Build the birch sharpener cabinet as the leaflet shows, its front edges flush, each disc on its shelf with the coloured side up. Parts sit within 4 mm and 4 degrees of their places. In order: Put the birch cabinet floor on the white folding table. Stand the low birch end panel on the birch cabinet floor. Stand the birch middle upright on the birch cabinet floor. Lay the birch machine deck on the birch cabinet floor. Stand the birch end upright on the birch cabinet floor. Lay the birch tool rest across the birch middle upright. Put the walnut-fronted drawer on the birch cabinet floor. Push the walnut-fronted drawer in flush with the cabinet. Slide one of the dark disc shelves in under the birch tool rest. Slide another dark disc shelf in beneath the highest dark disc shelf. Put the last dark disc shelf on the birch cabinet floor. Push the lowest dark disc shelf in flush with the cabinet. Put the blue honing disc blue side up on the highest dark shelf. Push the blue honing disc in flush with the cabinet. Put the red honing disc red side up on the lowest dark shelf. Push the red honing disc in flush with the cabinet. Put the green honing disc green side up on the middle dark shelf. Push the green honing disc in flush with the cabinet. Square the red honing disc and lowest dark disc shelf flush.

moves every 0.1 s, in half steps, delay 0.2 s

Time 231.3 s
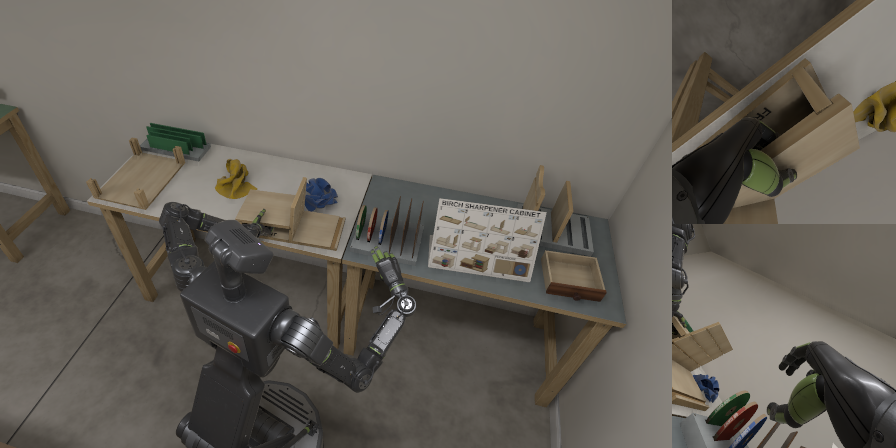C545 R546831534482531593459411522050t515514624i523580625m506579625r490540566l479539560e524860430 L427858617521490597495401491012t515471624i522445626m505444625r487444621l472446609e356800554

L502498498502500504500
L502500496502500506500
L500500498502500506500
L498500498502500504500
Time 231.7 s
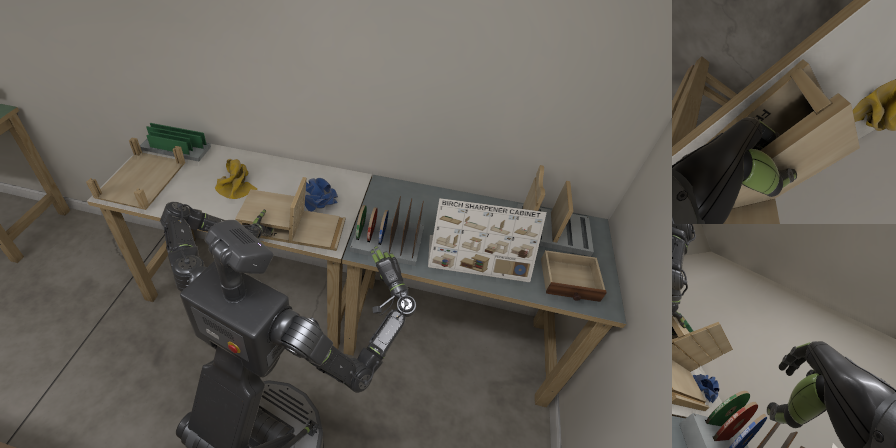C545 R546831534482531593459411522050t515514624i523580625m506579625r490540566l479539560e524860429 L427859617522490597499401490012t515471624i522444626m505444625r487444621l472446609e357800554

L498502496502500504500
L498502498502500504500r501504499l501502500
L494502498
L492500498
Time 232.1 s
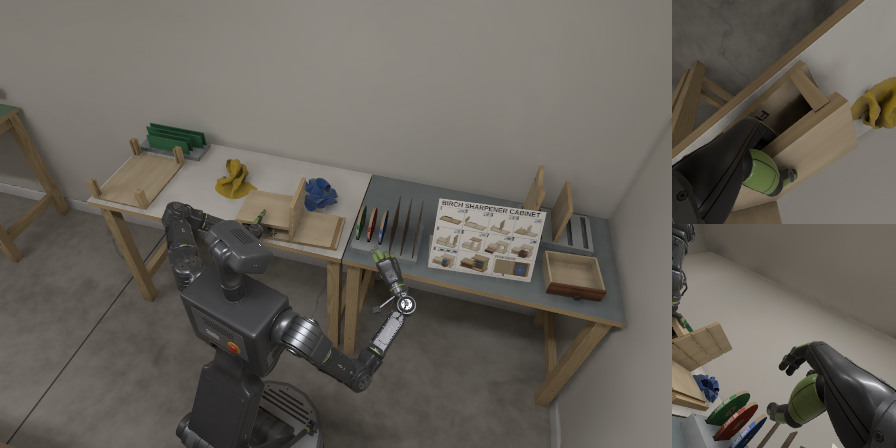C545 R546831534482531593459411522050t515514624i523580625m506579625r490540566l479539560e524860429 L427859617522489597503401489012t515471625i522444626m505444625r487445621l472447609e358800555

L494500498
hold
hold
L500496498
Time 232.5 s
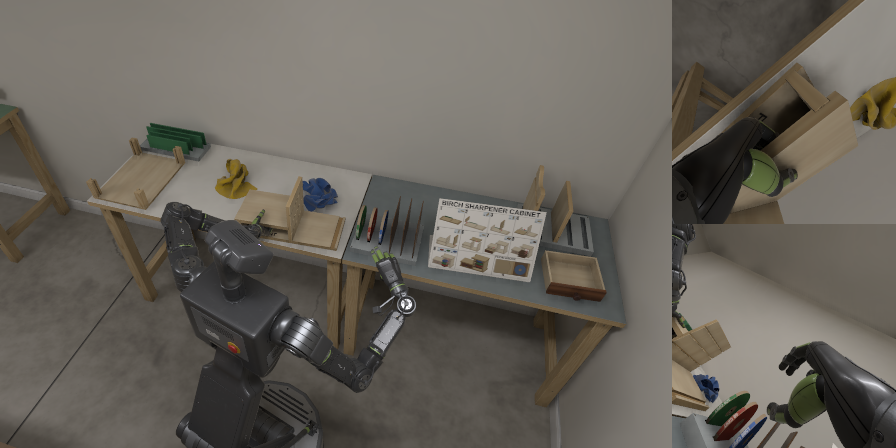C545 R546831534482531593460411522050t515514624i523580625m506579625r490540566l479539560e524860430 L426859617522490597503401489012t516472625i522445626m505445625r488445621l473448609e357800555

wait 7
Lt502464485i497522489m500508496
L500498498500500500500t500482495i498511496m500504498r500502499
Lt500501500i500499500m500499500r500499500l500499500
Lt500502500i500498500m500497500r500497500l500498500
Lt500504500i501496500m500496500r500495500l501497500
Lt500508499i500486499m500488500r500488500l500483500
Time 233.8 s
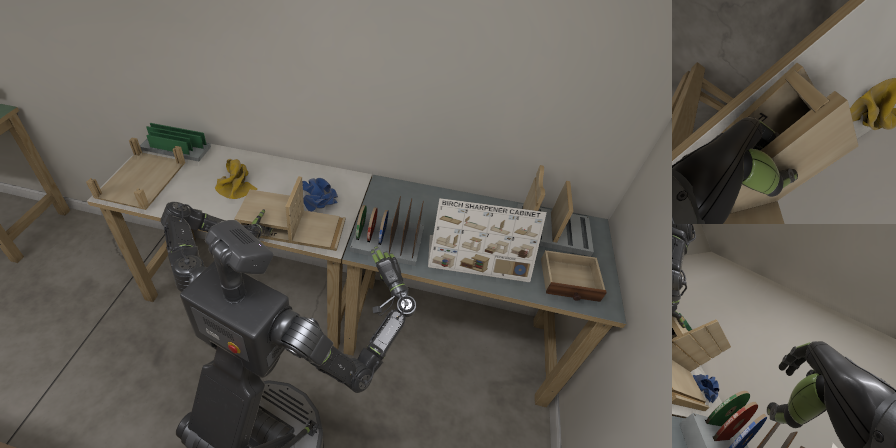C545 R546831534482531593459411522050t515514624i523580625m506579625r490540566l479539560e524860430 L426859617522490597504401489014t516473625i522444626m504444625r488445621l472447609e357800555

Lt500513499i499481499m500486500r500484500l499482500
Lt500506499i499486499m500487500l500486500
Lt499501500i499495500r500492500l500490500
Lt499497500l500494500
